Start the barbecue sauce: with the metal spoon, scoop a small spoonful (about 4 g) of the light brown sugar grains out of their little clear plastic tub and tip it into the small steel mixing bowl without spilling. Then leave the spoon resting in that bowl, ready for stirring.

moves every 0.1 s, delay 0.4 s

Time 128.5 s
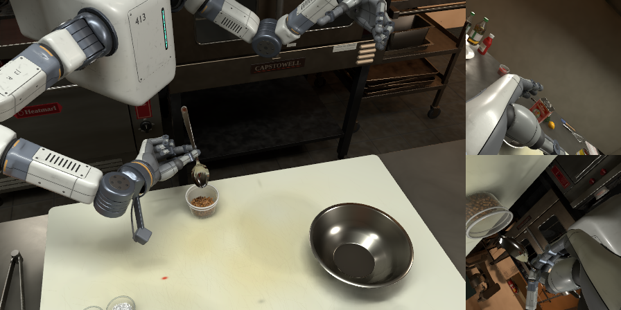C543 R481657418586504551453546576000t516539624i524551625m506552625r489543556l478542551e392614389 L558599449442512419420511559096t515512623i521394624m504394625r487393622l472396602e526646524

R500500500500500500500
hold
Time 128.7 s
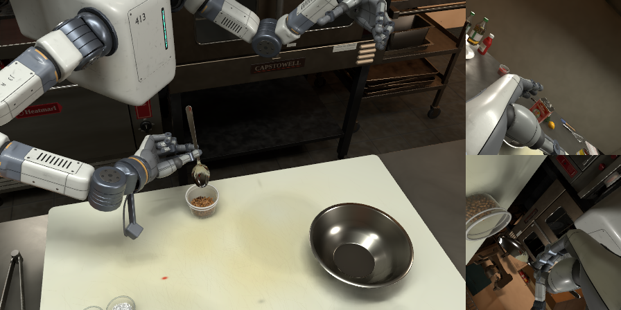C543 R481657419591505541461543582000t516539624i524551625m506552625r489543556l478542551e386621393 L558599449442512419420511559096t515512623i521394624m504394625r487393622l472396602e526646524

hold
R500505498506498502500
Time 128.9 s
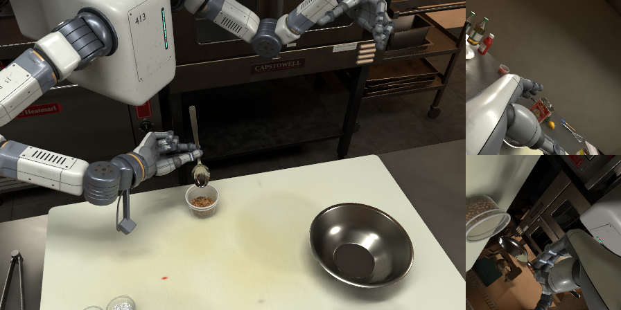C543 R482657419594506534467542585000t516539624i524551625m506552625r489543556l478542551e383624396 L558599449442512419420511559096t515512623i521394624m504394625r487393622l472396602e526646524

R501510495512496504500e519487484
R502512493512497504500e521488484
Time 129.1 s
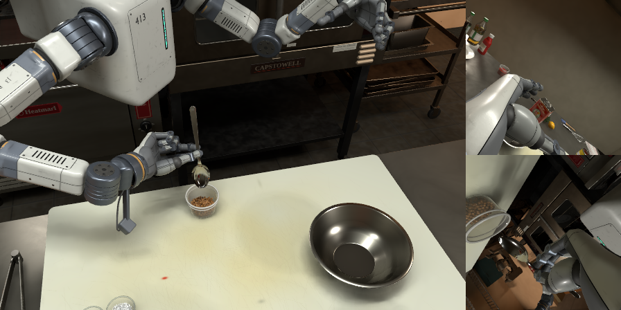C543 R482657419594506534467541585000t516539624i524551625m506552625r489543556l478542551e383624396 L559599449442512419420511559096t515512623i521394624m504394625r487393622l472396602e526646524

R501512493509499503500e512502493
R500513497507500502500e505518501
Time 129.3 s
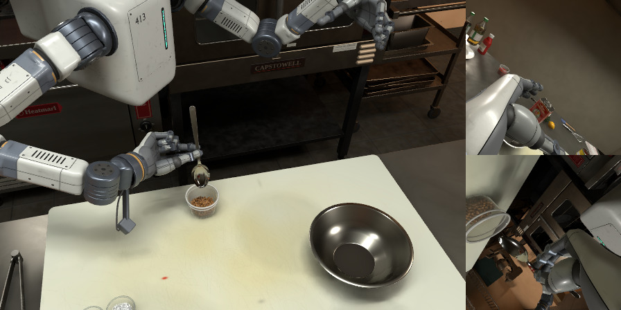C543 R482657419594506534467542585000t516539624i524551625m506552625r489543556l478542551e383624396 L558599449442512419420511559096t515512623i521394624m504394625r487393622l472396602e526646524

R501515500
R501515500
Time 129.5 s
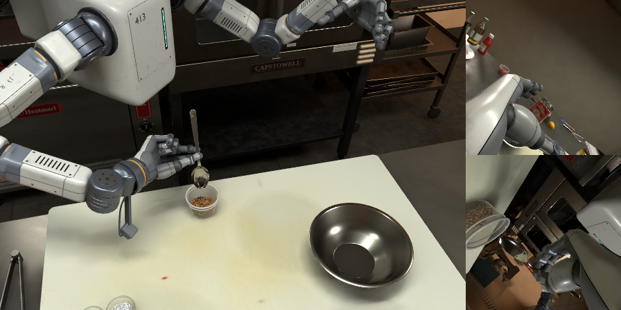C543 R482660418593506537463533587000t516539624i524551625m506552625r489543556l478542551e387622393 L558599449442512419420511559096t515512623i521394624m504394625r487393622l472396602e526646524

R500514500
R500511501
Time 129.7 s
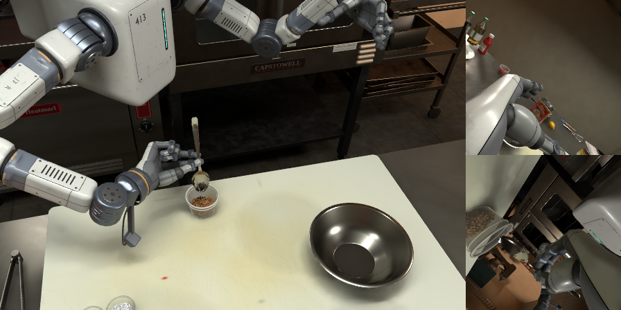C543 R482662416592505538462526589000t516539624i524551625m506552625r489543556l478542551e390622391 L559600449442512419420511559096t515512623i521394624m504394625r487393622l472396602e526646524

R500508500
R500506500498500500500
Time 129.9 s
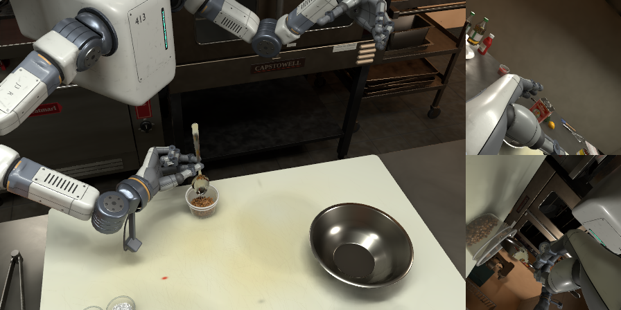C543 R482665416592504538462523590000t516539624i524551625m506552625r489543556l478542551e390627392 L558599449442512419420511559096t515512623i521394624m504394625r487393622l472396602e526646524

R500503502496500499500
R499502504492500498500
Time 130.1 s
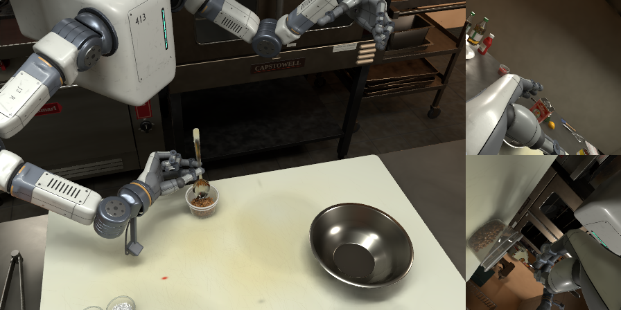C543 R482668416592505538462523590000t516539624i524551625m506552625r489543556l478542551e390630393 L559599449442512419420511559096t515512623i521394624m504394625r487393622l472396602e526646524

R499502504487500497500
R499503505484500497500e494485499
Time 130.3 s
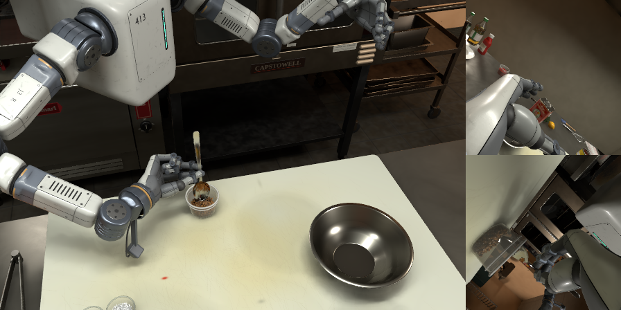C543 R482670416592505538462523590000t516539624i524551625m506552625r489543556l478542551e390632393 L558599449442512419420511559096t515512623i521394624m504394625r487393622l472396602e526646524

R499504506482500496500e491491503
R498505506481500496500e488495506
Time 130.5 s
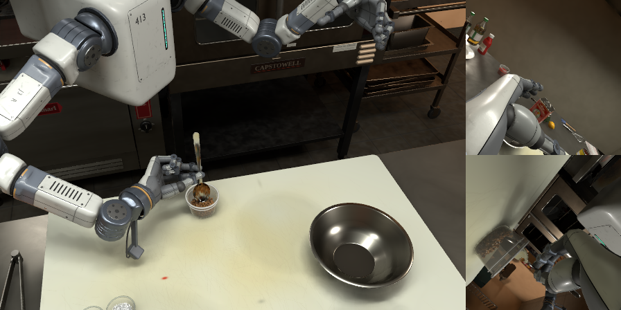C543 R482671416592505538462526589000t516539624i524551625m506552625r489543556l478542551e390631393 L559599449442512419420511559096t515512623i521394624m504394625r487393622l472396602e526646524

R498507506480501496500
R498509506479501496500
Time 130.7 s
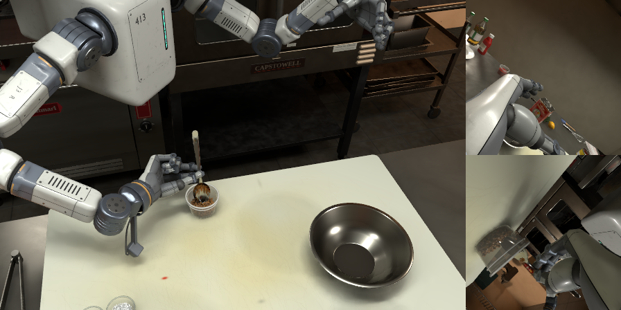C543 R482672417592506538463535586000t516539624i524551625m506552625r489543556l478542551e389628392 L558599449442512419420511559096t515512623i521394624m504394625r487393622l472396602e526646524

R498510505480500496500
R499509503482500496500
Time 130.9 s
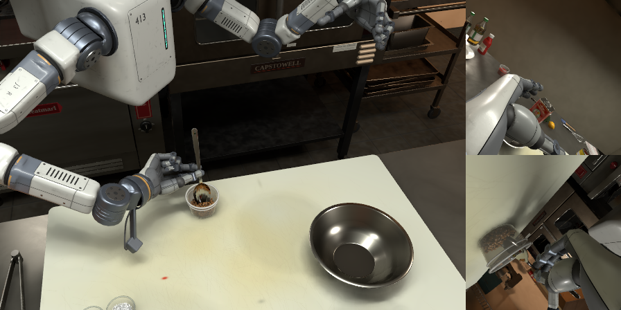C543 R482672419593509537464547580000t516539624i524551625m506552625r489543556l478542551e388626393 L559599449442512419420511559096t515512623i521394624m504394625r487393622l472396602e526646524

R500508503484501497500
R500508502486501497500e495503505
